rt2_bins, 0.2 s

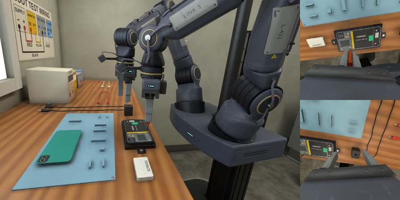R 432 -69 913, 1 -1 -100, 14 -99 1, 80. L 390 129 899, 0 0 -100, -33 -95 0, 14. Camera 550 571 1085, -33 -90 -27, -94 32 7

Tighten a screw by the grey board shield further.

0 128 128 128 128 128 128 70 128 128 128 128 128 128 254
